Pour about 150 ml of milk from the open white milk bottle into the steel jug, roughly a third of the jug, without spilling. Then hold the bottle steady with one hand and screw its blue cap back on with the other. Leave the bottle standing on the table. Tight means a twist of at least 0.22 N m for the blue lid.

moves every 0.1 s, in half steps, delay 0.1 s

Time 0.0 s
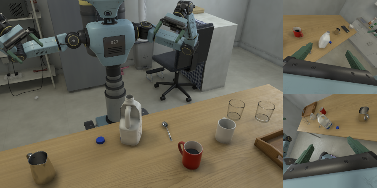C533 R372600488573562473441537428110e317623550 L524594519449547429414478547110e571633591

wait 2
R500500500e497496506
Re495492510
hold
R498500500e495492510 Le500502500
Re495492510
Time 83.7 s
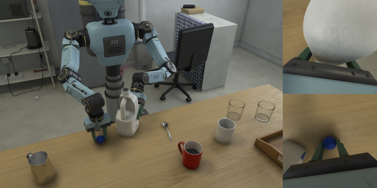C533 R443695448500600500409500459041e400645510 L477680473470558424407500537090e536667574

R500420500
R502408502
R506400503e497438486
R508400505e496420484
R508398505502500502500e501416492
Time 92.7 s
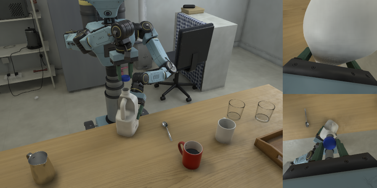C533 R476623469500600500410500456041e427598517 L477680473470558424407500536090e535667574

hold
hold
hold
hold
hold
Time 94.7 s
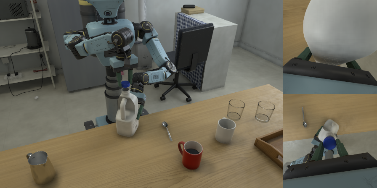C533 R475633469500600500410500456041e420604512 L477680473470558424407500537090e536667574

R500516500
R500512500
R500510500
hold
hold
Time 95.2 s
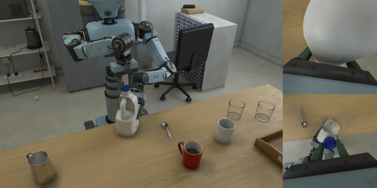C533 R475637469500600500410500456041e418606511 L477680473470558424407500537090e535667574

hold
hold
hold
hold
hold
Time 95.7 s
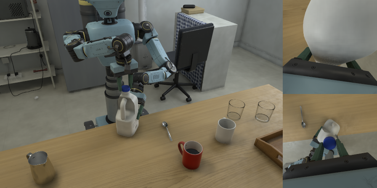C533 R475638469500600500410500456041e418606511 L477680473470558424407500537090e535667574

hold
hold
hold
hold
hold
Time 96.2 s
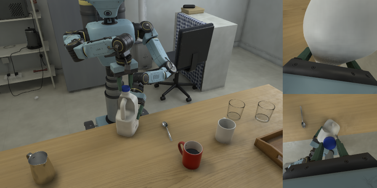C533 R475637469500600500410500456041e418606511 L477680473470558424407500537090e535667574

hold
hold
hold
hold
hold
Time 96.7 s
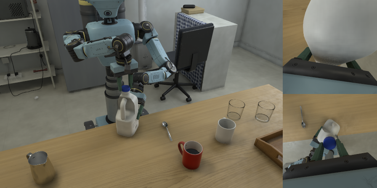C533 R475637469500600500410500456041e418606511 L477680473470558424407500537090e535667574

hold
hold
hold
hold
hold
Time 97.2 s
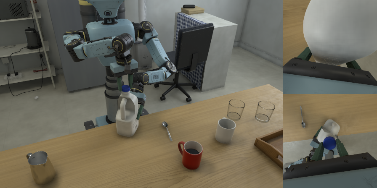C533 R475637469500600500410500456041e418606511 L477680473470558424407500537090e535667574

hold
hold
hold
hold
R500502500
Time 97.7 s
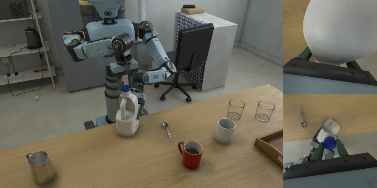C533 R475637469500600500410500456041e418606511 L477680473470558424407500537090e535667574

R500504500
R500506500
hold
R498504500500516500500
R498506500500540500500
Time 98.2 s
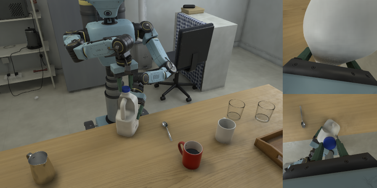C533 R475638469500600500410500456041e418607511 L477680473470558424407500537090e535667574

R500506500498562500500
R500504500498580500500
R500504500500590500500
R498504500500592500500
R498504500500590500500
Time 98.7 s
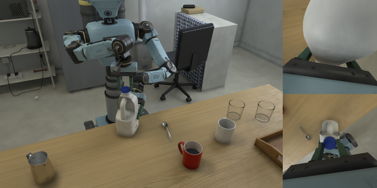C533 R475639469500600500401500516041e418608511 L477680473470558424407500537090e536667574

R498504500500592500500 L500500500
R498504500500594502500
R498504500500592500500
R498504500500592500500
R496506500500590502500
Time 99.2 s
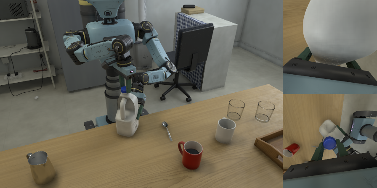C533 R475639469501600500448501586041e418610510 L476680473470558424407501537090e536667574

R498504500500592502500
R498504500500592500500
R496506502500590500500
R498504502500592500500
R498504500502592502500
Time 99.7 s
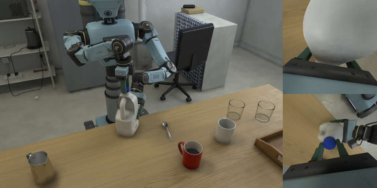C533 R475639469501600500523500597041e419612511 L476680473470557424407501537090e536667574

R498504500502592500500
R498504502500592500500
R498504504500592500500
R500506502502592502500
R500506502502592500500
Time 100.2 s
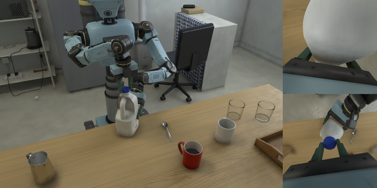C533 R475640469501600499593500538041e420614511 L476680473470557424407501537090e536667574

R498504504500590500500
R498504504502590500500
R500504502502590500500
R500504502502592500500
R500504504502592500500
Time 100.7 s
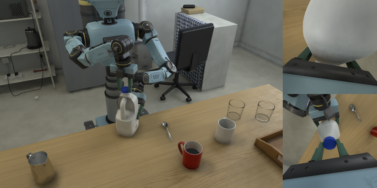C533 R475640469500600500589500455041e421616511 L477680473470557424407500537090e536667574

R500504504500590500500
R502502504500588500500
R502504502502582500500
R502504502502568500500
R502502502500540500500
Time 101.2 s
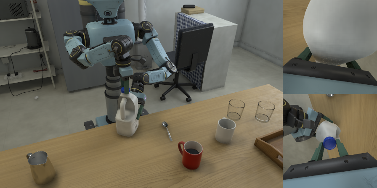C533 R475640469500600500528500404041e421616511 L476680473469558424408500538090e536667574

hold
R498502500
hold
Re496496498
hold
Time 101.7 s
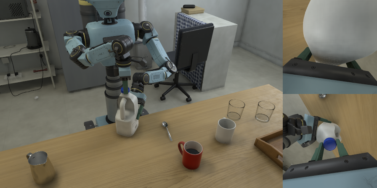C533 R475640469500600500513500401040e421616511 L476680473469558425408500539090e536667574

hold
hold
hold
hold
hold
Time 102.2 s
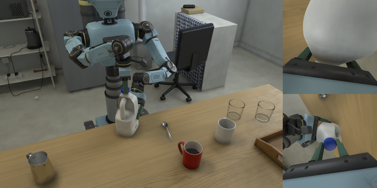C533 R475640469500600500513500401040e421615511 L476680473469558425408500539090e536667574

hold
hold
hold
hold
hold
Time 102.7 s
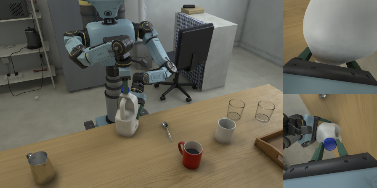C533 R475640469500600500512500401040e421615511 L476680473469558425408500539090e536667574

hold
hold
hold
hold
hold
